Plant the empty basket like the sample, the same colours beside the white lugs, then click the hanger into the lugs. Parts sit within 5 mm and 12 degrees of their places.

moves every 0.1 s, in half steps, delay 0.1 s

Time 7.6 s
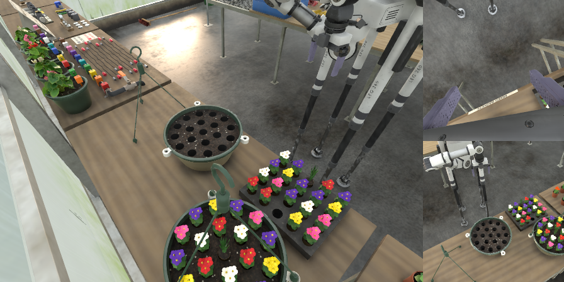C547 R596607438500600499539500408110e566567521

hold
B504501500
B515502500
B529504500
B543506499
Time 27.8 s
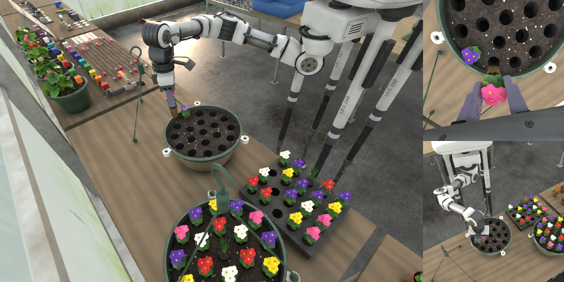C547 R459623415500600500513500401033e510587485

R503556500
R500544500
R500540500
R500536500
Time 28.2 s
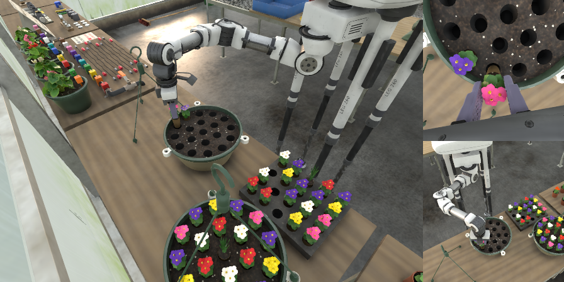C547 R459634414500600500513500401033e509592487

R500532500
R500526500
R500518500500500500510
R500508500500500500506
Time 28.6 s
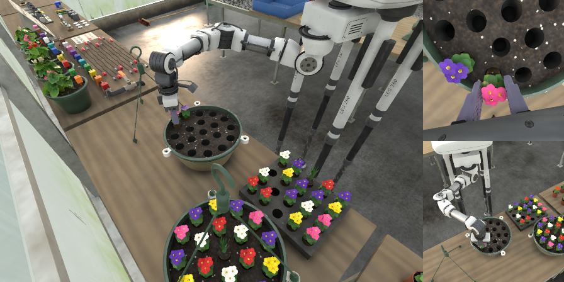C547 R459641414500600500513500401033e509595488

hold
hold
hold
hold
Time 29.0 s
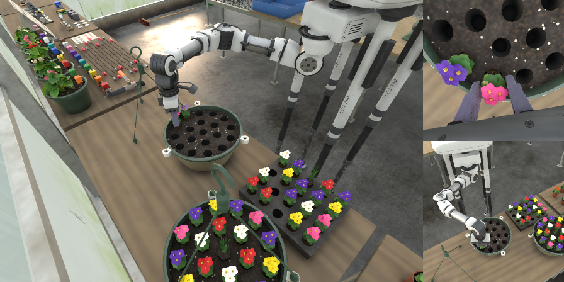C547 R459641414500600500513500401039e509595488

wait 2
R500488500
R501472499
R508446494
R522432488500500500503
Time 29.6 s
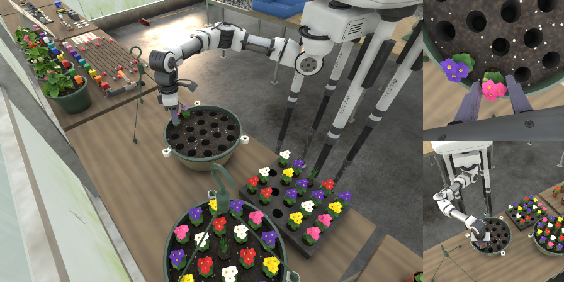C547 R459636414500600500513500401039e509592487

R552442469
R580464452
R595482442
R598488442501500501500
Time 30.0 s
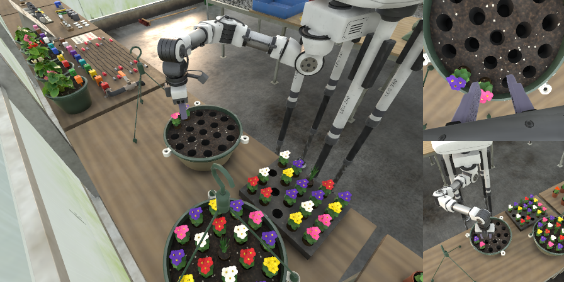C547 R473627405500600500513500401042e510587485

R601494442
R599496440
R599498440
R598500439
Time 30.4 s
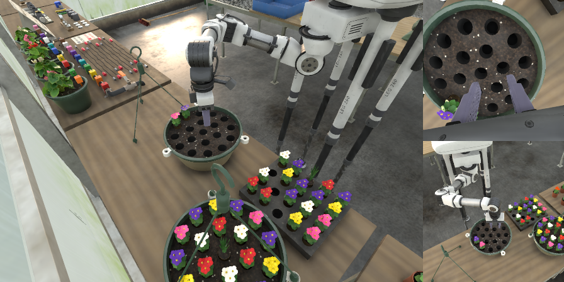C547 R493626393499600500513500401042e510584480

R599500440
R599500440
R599500440
R599500440
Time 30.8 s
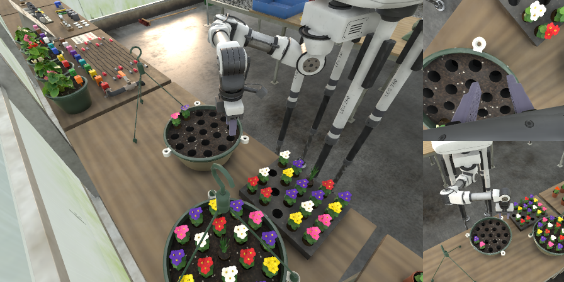C547 R514626380500600500513500401042e509581469

R598502442
R596506440
R596514440
R595524442
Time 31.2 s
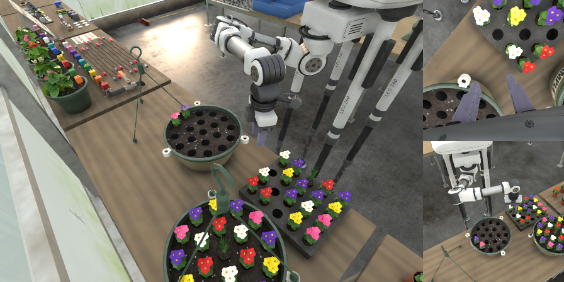C547 R534627367500600500513500401042e510578454

R592538445
R584552450
R566568461
R546576472
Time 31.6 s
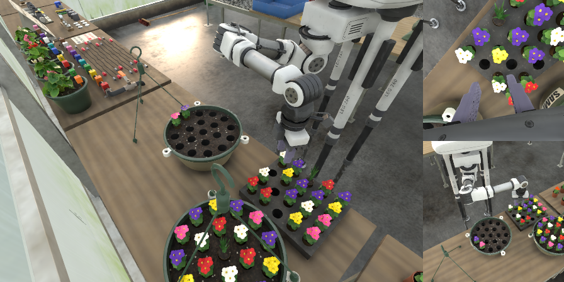C547 R551637357500600500513500401042e512581438

R522564485
R508542494
R501520499
hold
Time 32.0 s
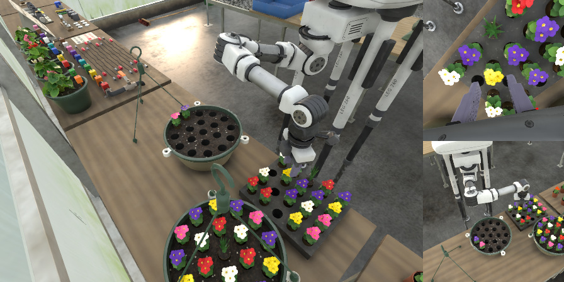C547 R554647355500600500513500401042e512585434

hold
hold
R500510500
R501524501500500500497
R501542501
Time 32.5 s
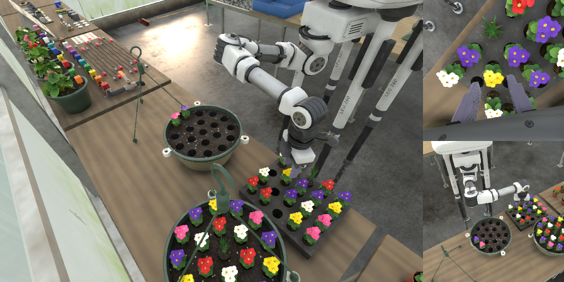C547 R554649355500600500513500401042e512586434

R500552500
R500544500
R501532499500500500497
hold
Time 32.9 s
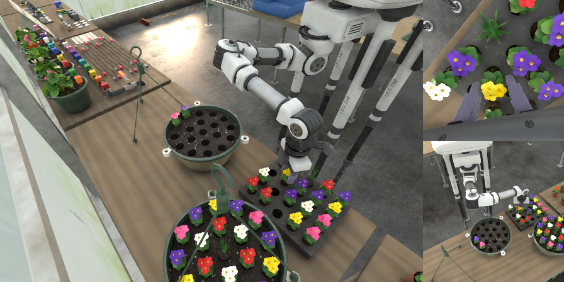C547 R554658355500600500513500401036e511590433

R500506500500500500497
hold
R500500500500500500497
R500498500
R500488500
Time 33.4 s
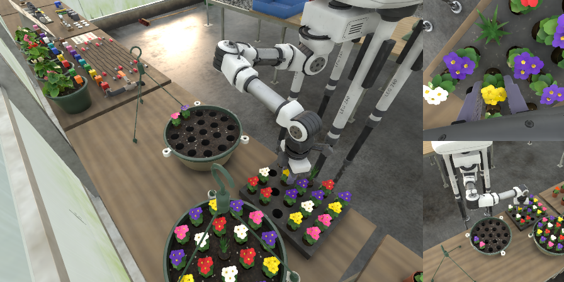C547 R554659355500600500513500401032e511590433

R500472500500500500496
R500446500500500500509
R499422501
R494404503
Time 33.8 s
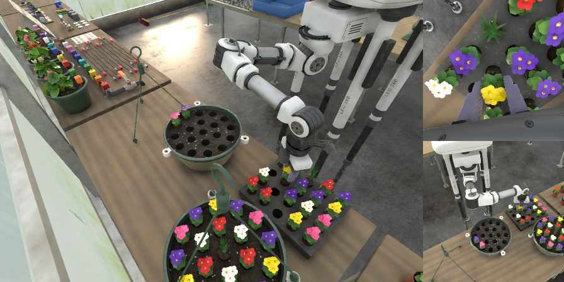C547 R554651355500600500513500401032e512586434

R492394506
R482394516
R469400529
R456412546
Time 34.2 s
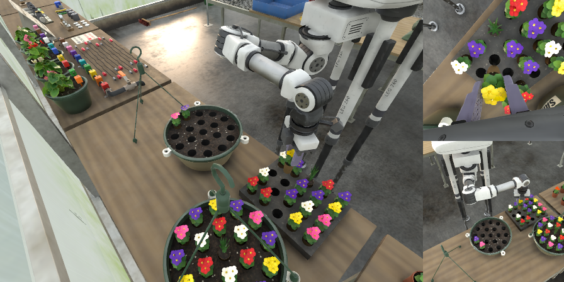C547 R552630357500600500513500401033e513577440

R445426558
R433446566
R428460572
R424474576e495502592
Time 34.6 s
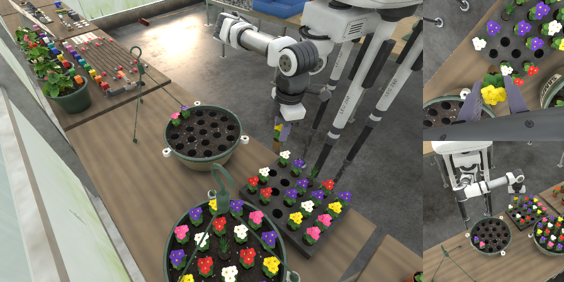C547 R540616370500600499513499401033e512574456

R422484578
R422494581
R422498581
R421500579
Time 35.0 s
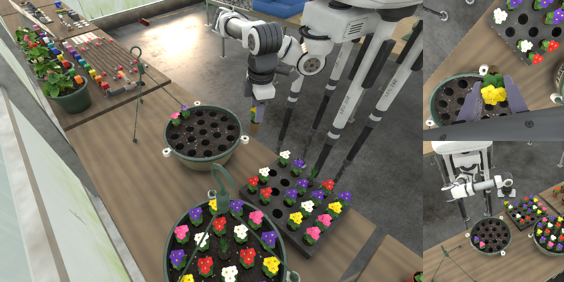C547 R524613386500600500513500401033e511577475

R422500578
R422500578e514516578
R421502579e528492577
R422502581e531488572
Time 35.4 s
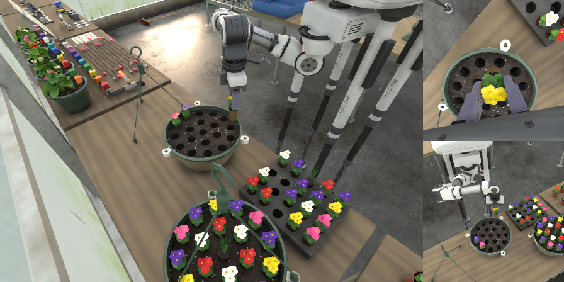C547 R508613402500600500513500401033e514580491

R424500579e525504563
R422502578e521512556
R421504576500500500500e529492550
R428504572e528486540
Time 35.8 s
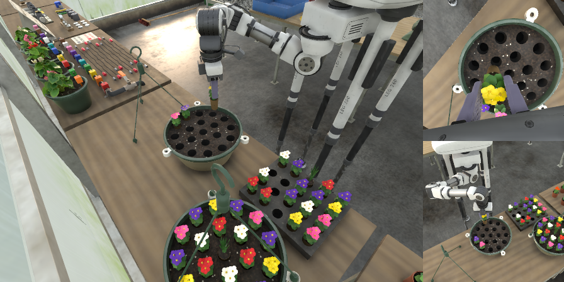C547 R492614419500600500513500401033e520580502

R438504565
R454508545
R471508527
R488506513
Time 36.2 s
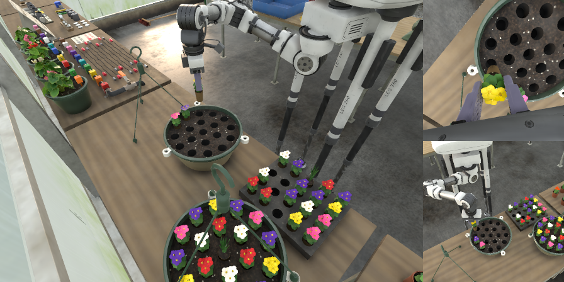C547 R481615431500600500513500401033e522581507

hold
R500500500
hold
hold
